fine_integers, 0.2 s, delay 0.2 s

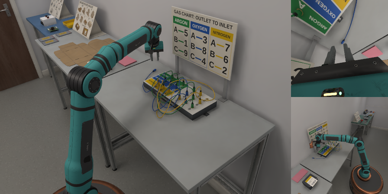R 796 351 1021, 18 25 -95, -83 56 -1, 26. Base. Camera 20 -823 1717, 41 71 -57, 83 -55 -8
79624,35141,102147,-13484,25210,1975,2632,0,0,0

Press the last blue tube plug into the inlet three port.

80632,41515,98530,-6069,23058,2401,2632,-1,-2,-3
